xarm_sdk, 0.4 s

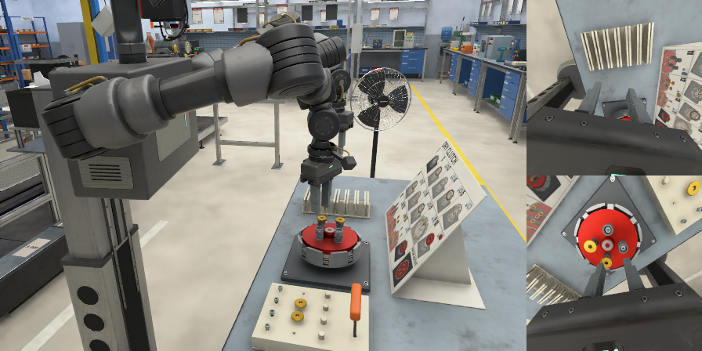R 492 2 164, 0 0 -100, -54 -84 0, 33. L 520 278 222, 0 0 -100, 90 -43 0, 46. Base. Camera 493 -869 575, -15 92 -36, 99 15 -2
right.set_servo_cartesian([491.8, 2.4, 164.5, -179.8, -0.1, -32.9])
right.set_gripper_position(257)
left.set_servo_cartesian([519.9, 277.9, 222.2, -180.0, 0.0, 64.5])
left.set_gripper_position(352)
base.move(0.0, 0.0, 0.0)

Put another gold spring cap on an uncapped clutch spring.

right.set_servo_cartesian([475.1, -105.4, 158.0, -180.0, 0.2, -44.3])
left.set_servo_cartesian([520.1, 277.0, 222.4, -180.0, 0.0, 64.5])
